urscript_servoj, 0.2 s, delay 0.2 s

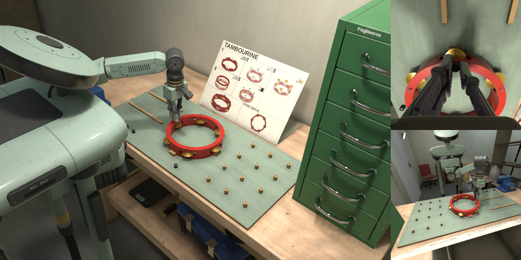R joints -76 109 75 112 67 96 50, 637 121 80, 1 0 -100, 100 1 1, 12. Torso joints 590. Base. Camera -160 -754 929, 57 55 -62, 70 -71 1
servoj([-1.3342, 1.8991, 1.3089, 1.9512, 1.1727, 1.6747, 0.8807])
rq_move(230)
set_torso([0.590])
set_base([0.000, 0.000, 0.0000])

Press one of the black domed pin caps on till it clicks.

servoj([-1.3327, 1.8879, 1.3263, 1.9604, 1.1877, 1.6622, 0.8780])
rq_move(255)
set_base([0.000, 0.000, -0.0001])
